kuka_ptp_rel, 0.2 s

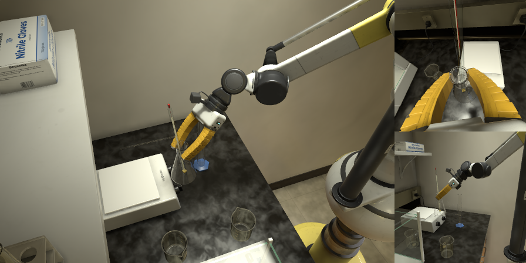R joints -63 25 129 36 58 126, 216 648 1151, -20 70 -69, 96 28 0, 32. Torso joints 209. Camera -352 789 1860, 65 -22 -73, -33 -94 0

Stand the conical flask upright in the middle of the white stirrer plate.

PTP_REL {A1 -0.88, A2 5.56, A3 -4.04, A4 -0.46, A5 -0.51, A6 0.84}
GRIP(22.8)
